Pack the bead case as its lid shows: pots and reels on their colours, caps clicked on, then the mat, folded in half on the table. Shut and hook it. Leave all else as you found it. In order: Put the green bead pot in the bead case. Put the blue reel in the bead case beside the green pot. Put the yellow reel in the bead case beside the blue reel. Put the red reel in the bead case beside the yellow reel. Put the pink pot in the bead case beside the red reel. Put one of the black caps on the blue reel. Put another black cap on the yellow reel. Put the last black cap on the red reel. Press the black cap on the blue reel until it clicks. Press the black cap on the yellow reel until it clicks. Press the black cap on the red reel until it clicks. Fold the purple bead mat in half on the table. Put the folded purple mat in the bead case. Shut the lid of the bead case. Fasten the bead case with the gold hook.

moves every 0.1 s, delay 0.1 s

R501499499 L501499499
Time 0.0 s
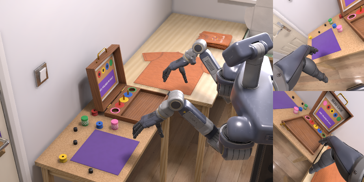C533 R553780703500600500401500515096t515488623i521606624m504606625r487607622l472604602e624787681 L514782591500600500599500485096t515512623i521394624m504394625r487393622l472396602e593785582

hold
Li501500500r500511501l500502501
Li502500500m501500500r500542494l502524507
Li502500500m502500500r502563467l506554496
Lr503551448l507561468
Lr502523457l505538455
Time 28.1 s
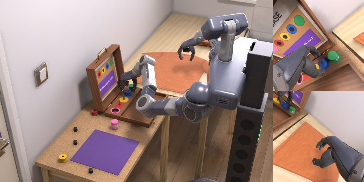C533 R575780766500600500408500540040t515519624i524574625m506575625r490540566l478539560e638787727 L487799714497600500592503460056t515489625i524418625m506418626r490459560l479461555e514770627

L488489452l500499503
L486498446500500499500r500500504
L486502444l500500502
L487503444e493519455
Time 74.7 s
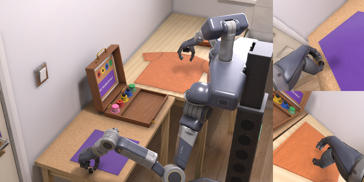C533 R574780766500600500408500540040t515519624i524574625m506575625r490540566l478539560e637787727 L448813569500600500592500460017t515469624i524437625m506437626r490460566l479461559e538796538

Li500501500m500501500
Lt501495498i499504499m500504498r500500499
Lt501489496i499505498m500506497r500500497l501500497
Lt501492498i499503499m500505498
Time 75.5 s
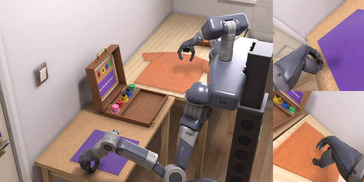C533 R574780766500600500408500540040t515519624i524574625m506575625r490540566l478539560e637787727 L448813568500600500592500460012t516467624i523441625m507439625r490460561l479461555e538796538

L501479501t500488496r500500497l501499498e492489492
L504471512t500489496l500499498
L507470525t500490497i500504498r500499498l500499498
L509479538m499507497
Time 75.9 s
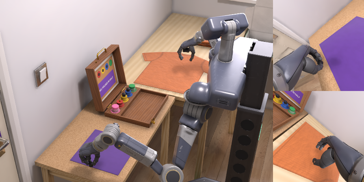C533 R574780766500600500408500540040t515519624i524574625m506575625r490540566l478539560e637787727 L450802574500600500592500460012t516467624i523442625m507439625r490460558l479459553e533792536

L511490547i500503499r500499498l500499498
L513496552t500488497r499499499e485501513
L513497552t500487496i499504499m500508497r499499499e483499513
L513496552t500485495i499506498m500509496r499498499e480497516
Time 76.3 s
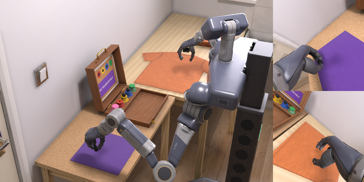C533 R574780766500600500408500540040t515519624i524574625m506575625r490540566l478539560e637787727 L455799596500600500592500460012t516467624i524441625m506439625r490458556l478458551e526791542

L513496552t499488496i499505498m500508497e479497519
L513497551t499490497i499503499m500507497e478496522
L513497551t499491497e477494524
L513496551e476492527
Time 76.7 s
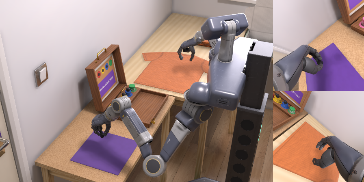C533 R574780766500600500408500540040t515519624i524574625m506575625r490540566l478539560e637787727 L459798616500600500592500460012t515467624i523442625m506439625r490457556l478458551e519790548

L513496551e476491530
L513497551e477491533
L512497551e479490536
L512496551e481488538
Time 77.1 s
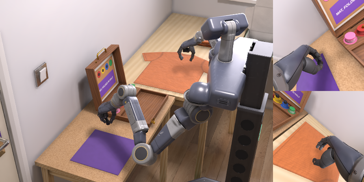C533 R575780766500600500408500540040t515519624i524574625m506575625r490540566l478539560e638787727 L465797641500600500592500460012t515467624i523442625m506439625r490457556l478458551e506785565

L513496551501500500500e484487540
L513496551e487487542
L513496551e490486543
L512496551
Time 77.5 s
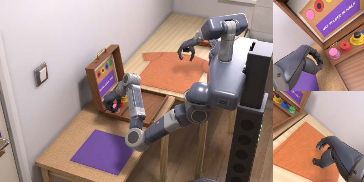C533 R575780766500600500408500540040t515519624i524574625m506575625r490540566l478539560e638787727 L470795662500600500592499460012t515467624i523442625m506439625r490457556l478458551e501781579

L512496550
L512497546t500488497m499508497
L511498540t500487496i500504499m499509497
L507501526t500485495i499505498m500510496
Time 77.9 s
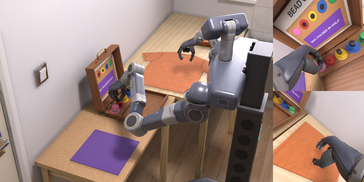C533 R575780766500600500408500540040t515519624i524574625m506575625r490540566l478539560e638787727 L476794685500600500592499460012t515467624i523442625m506439625r490457556l478458551e501774602

L503505512t500491497i500503499m500507497
L501504503t500492498e500498502
Li500502500
hold
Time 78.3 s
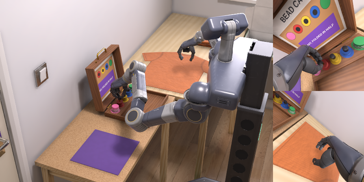C533 R574780766500600500408500540040t515519624i524574625m506575625r490540566l478539560e638787727 L477796689500600500592500460012t515468624i524442625m506439625r490457556l478458551e501773604

hold
Lt499493498i499501499m500506498
Lt499494498m500505498
Lt499495498i500500499
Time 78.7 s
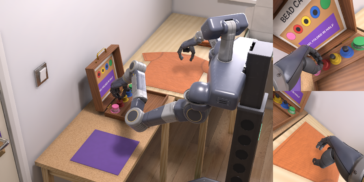C533 R575780766500600500408500540040t515519624i524574625m506575625r490540566l478539560e638787727 L477796689500600500592500460012t515468624i523442625m506439626r490457556l478458551e501773604

Lt499494498
L500499498t500491497i500502499m500506497
Lt500488497i499504500m500508497
L500499498t500487496i499504499
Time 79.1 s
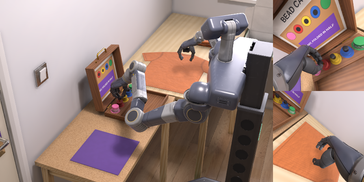C533 R575780766500600500408500540040t515519624i524574625m506575625r490540566l478539560e638787727 L476796689500600500592500460012t515467624i524442624m506439625r490457556l478458551e501773604

hold
Lm500509496
Lt500490497
L501501499499500501500
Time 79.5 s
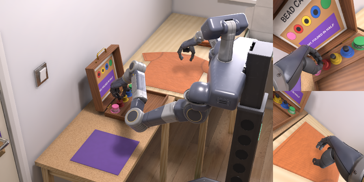C533 R575780766500600500408500540040t515519624i524574625m506575625r490540566l478539560e638787727 L476796689500600500592500460012t515467624i523442624m507439626r490457556l478458551e501773604

L501504500498500502500
L501506501497500502500
L501508500
L501506499500500501500
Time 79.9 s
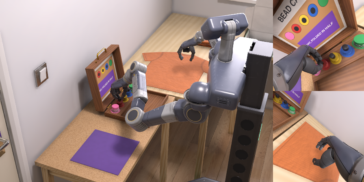C533 R575780766500600500408500540040t515519624i524574625m506575625r490540566l478539560e638787727 L477798689498600497592501460012t515467624i523442624m507439625r490457556l478458551e501773605

hold
hold
hold
L501501499t500494499i500501500m500504499
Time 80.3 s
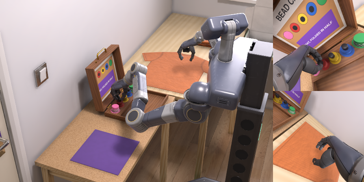C533 R575780766500600500408500540040t515519624i524574625m506575625r490540566l478539560e638787727 L477799689497600497592501460012t515467624i523442624m507439625r490457556l478458551e502774605

Lt499500500i500501500m500501500
Lt500501500i500498500m500498500
Lt500503500i500497500m500497500
Lt500503500i500496500m500496500
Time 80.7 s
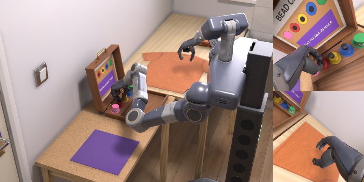C533 R575780766500600500408500540040t515519624i524574625m506575625r490540566l478539560e638787727 L477799689497600497592501460016t515470624i524440624m507437626r490457556l478458551e502774605

L500498498t500505500i500493501m500494500r500501502l500501501
L500488499r501503503l501503503
L502479502i500495500r500501505l501502505
L509481518501500499500i500497500m499500500r500501503
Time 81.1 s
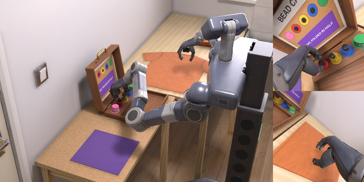C533 R574780766500600500408500540040t515519624i524574625m506575625r490540566l478539560e638787727 L477795689497600497592501460027t514474624i524434625m507431626r490459559l479461554e501772606

L516489535r500499505l500500502
L521495545501500499500l500500503e513482539
L521498545502500499500e515482537
L517498535502500499500r500500502l500500503
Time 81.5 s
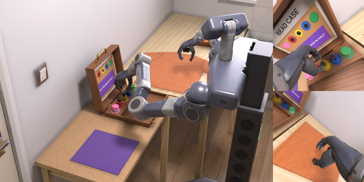C533 R575780766500600500408500540040t515519624i524574625m506575625r490540566l478539560e638787727 L484792705499600498592500460028t514474624i524432625m506432626r490458564l478461557e505766618

L512499523
L506499510r500501501
L502499502501500500500r500501501
hold
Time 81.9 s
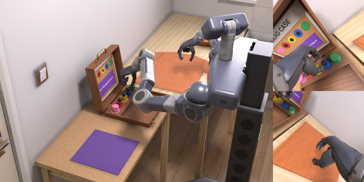C533 R575780766500600500408500540040t515519624i524574625m506575625r490540566l478539560e637787727 L488792714500600500592500461028t514474624i524432625m506432626r490459565l478461559e510762627

hold
Lt501500500i500499500
Lt515495501i501489501m501495501r500501501
Lt540476492i502464498m501472504r500502515l501502505
Lt550456477i503442484m500441495r496477547l497493529
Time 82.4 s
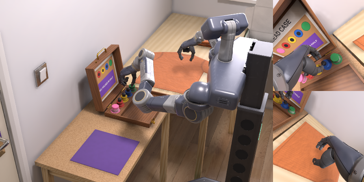C533 R575780766500600500408500540040t515519624i524574625m506575625r490540566l478539560e638787727 L488792714500600500592500460029t518474624i524429626m506431626r490460566l478461559e510762627

Lt535443461i502444475m498429479r493425548l487458544
Lt502442455m498451479r492396512l478424524
Lt487462470i500486489m498479486r496420484l484426496
Lt491484487i500493494m499492492r500473487l495466490
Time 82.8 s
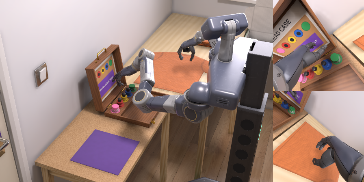C533 R575780766500600500408500540040t515519624i524574625m506575625r490540566l478539560e638787727 L488792714500600500592500460039t569415588i527365605m505357612r483392620l464423605e510762627

Lt496499501i496505506m499502501r501498498l500491493
Lt499514510i491536523m499543518r501522513l501506505
Lt489529513i490569527m500590503r504571510l506536511
Lt477541508i495579515m502593466r506593475l515570493
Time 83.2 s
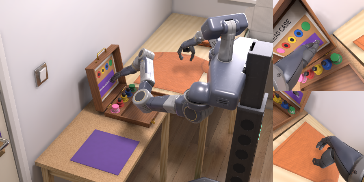C533 R575780766500600500408500540040t515519624i524574625m506575625r490540566l478539560e638787727 L488792714500600500592500460019t557401580i522371611m504363615r483367608l459386593e510762627

Lt468544495i499555501m503557454r506570451l516566466
Lt477528492i502529496r503527454l505537460
Lt486517494i501509498r501503480l505508473
Lt496505498m500501494r500500494
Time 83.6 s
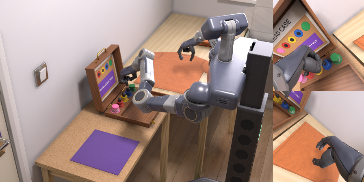C533 R575780766500600500408500540040t515519624i524574625m506575625r490540566l478539560e638787727 L488792714500600500592500460000t525452582i517449626m506456580r490460570l476462566e510762627

L500501499t498502499m500500495l501500496
L500507499t498501500i500502499
L500514499l501500499
L500517498t499501500
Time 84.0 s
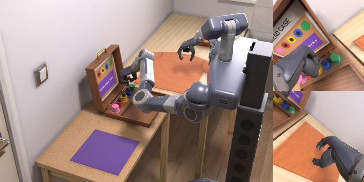C533 R575780766500600500408500540040t515519624i524574625m506575625r490540566l478539560e638787727 L488794714500600500592500460000t522455580i518452625m506457575r490460567l477461560e510763627

L501516497
L501518495i500499501
L501521494
L502522494i499497502
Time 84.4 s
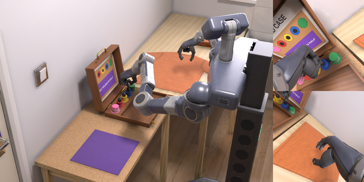C533 R575780766500600500408500540040t515519624i524574625m506575625r490540566l478539560e637787726 L487797714499600502592502460000t521456580i518458622m506457575r490460567l478461560e510766625

Li499495502
Li498493502
hold
Li498493503
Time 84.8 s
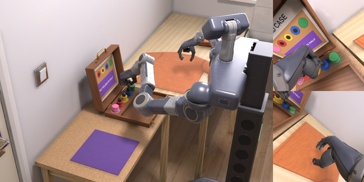C533 R575780766500600500408500540040t515519624i524574625m506575625r490540566l478539560e637787727 L487797714499600503592502460000t521457581i518458622m506457575r490460567l478461560e510766625

L499521495i498491503
L496521495
L496521494i498489504
L497520493i497485506
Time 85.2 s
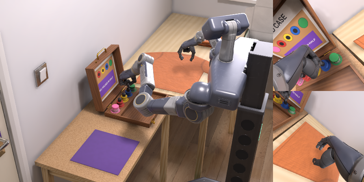C533 R575780766500600500408500540040t515519624i524574625m506575625r490540566l478539560e637787727 L486798715499600503592502460000t521456580i519462620m506457575r490460567l478461560e510766625

L498520493i496483506
Li496482507
Li496479507
Li496478506
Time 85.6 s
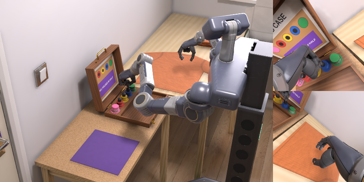C533 R575780766500600500408500540040t515519624i524574625m506575625r490540566l478539560e637787727 L486798715500600503592501460000t521457581i519461621m506457575r490460567l478461560e510766625

L498520493i496479507
L496520493i496478507
L493520493
L494520493i495476507
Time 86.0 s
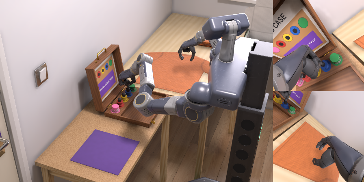C533 R575780766500600500408500540040t515519624i524574625m506575625r490540566l478539560e637787727 L486798715500600503592501460000t521457580i519462620m506457575r490460567l478461560e510766625

Li495472508
Li494471508
Li494470508
L495519493i494469508
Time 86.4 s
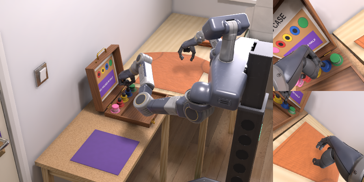C533 R575780766500600500408500540040t515519624i524574625m506575625r490540566l478539560e637787727 L485798714500600503591501459000t521457581i519462620m506457575r490460567l478461560e510766625

L499512495i494468508
L502504496i494467508
L503495495
L501488492i495474505
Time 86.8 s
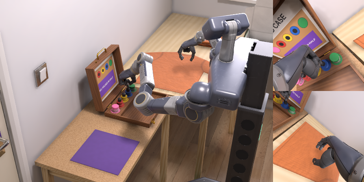C533 R575780766500600500408500540040t515519624i524574625m506575625r490540566l478539560e637787727 L487797714501600501592500460000t521456580i516445626m506457575r490460567l478461560e510765626

L495486479i500503499e488499485
L489492465i502516498e483506472
L490504469i502516497
L494512482i502511498
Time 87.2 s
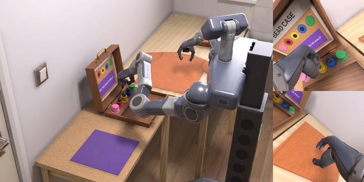C533 R574780766500600500408500540040t515519624i524574625m506575625r490540566l478539560e637786727 L483794704500600500592500461000t521456580i515441627m506457575r490460567l478461560e505768617

L498515492i501504499
L500515496i501504499
L502518496i501504499
L503522495i500505499
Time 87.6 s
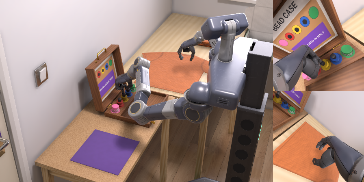C533 R575780766500600500408500540040t515519624i524574625m506575625r490540566l478539560e637787727 L481797701499600501592502460000t521456580i517448626m506457575r490460567l478461560e505770614

Li500504499
L504522495i501505498
Li501506498
Li501507498
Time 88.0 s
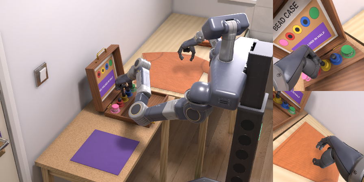C533 R575780766500600500408500540040t515519624i524574625m506575625r490540566l478539560e637787726 L481797701497600503592504460000t521456580i517449625m506457575r490460567l478461560e505771614

L505520495i501505498
L505513496i501507498
L504503497
L503494495
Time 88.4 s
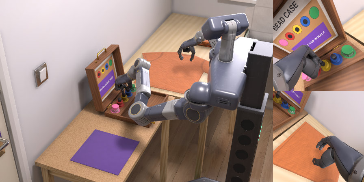C533 R574780766500600500408500540040t515519624i524574625m506575625r490540566l478539560e637787727 L481797701498600502592502460000t521456580i517450625m506457575r490460567l478461560e505770614

L499487489i501508497
L492487475i501505498e490498483
L487495465i500498501e489504472
L489506472i499496502
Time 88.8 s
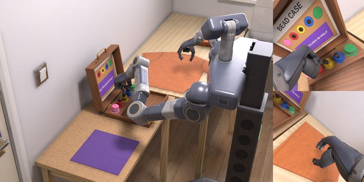C533 R575780766500600500408500540040t515519624i524574625m506575625r490540566l478539560e638787727 L479793694500600500592500461000t521456580i518457623m506457575r490460567l478461560e501771607

L495512485i499496501
L499515494
L501514497
L502517496i500498501
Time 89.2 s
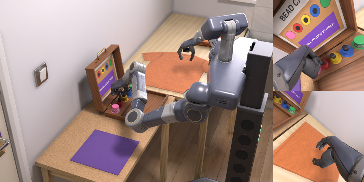C533 R575780766500600500408500540040t515519624i524574625m506575625r490540566l478539560e638787727 L477797688500600501592500460000t521456580i518455623m506457575r490460567l478461560e501774603

L501521495
L501522495
hold
Li499494502
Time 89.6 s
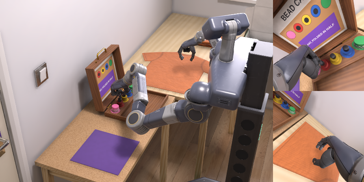C533 R575780766500600500408500540040t515519624i524574625m506575625r490540566l478539560e637787726 L476797688498600503592503460000t521457580i518458622m506457575r490460567l478461560e502775602

Li498493503
Li498492503
L501522495i498492503
L499522494i498489504
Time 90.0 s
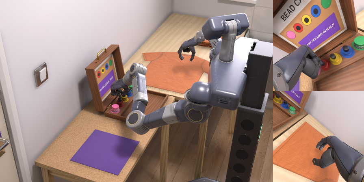C533 R575780766500600500408500540040t515519624i524574625m506575625r490540566l478539560e637787727 L476797689498600503592503460000t521456580i518458622m506457575r490460567l478461560e502775602

L498521493
L497521493i497486505
L498521493i496484505
Li496482506
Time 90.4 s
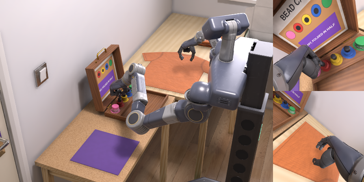C533 R575780766500600500408500540040t515519624i524574625m506575625r490540566l478539560e637787727 L475798689499600503592502460000t521456580i519461621m506457575r490460567l478461560e502775602

Li496483506
hold
L499520493i496481506
L502514494i496479507
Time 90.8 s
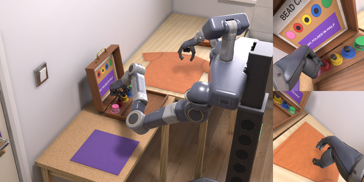C533 R575780766500600500408500540040t515519624i524574625m506575625r490540566l478539560e637787727 L475798689499600503592502460000t521456580i519460621m506457575r490460567l478461560e502775602

L504506496i495478507
L503497498i496478506
L502488500i496480505
L501482500e495486506
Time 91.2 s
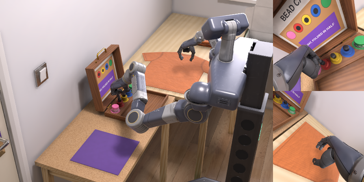C533 R574780766500600500408500540040t515519624i524574625m506575625r490540566l478539560e637787727 L476795688501600500592499461000t521456580i515439628m506457575r490460567l478461560e501773604

L502480500i501505499
L502487499i502511498
Li502510498
Li501508498
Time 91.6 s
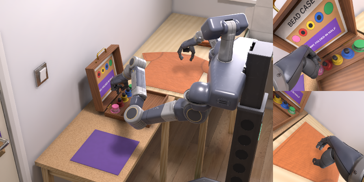C533 R575780766500600500408500540040t515519624i524574625m506575625r490540566l478539560e637787727 L477790688500600500592500461000t521456580i516446626m506457575r490460567l478461560e500770605

hold
hold
hold
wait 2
Lt500500508i499492503m500500504
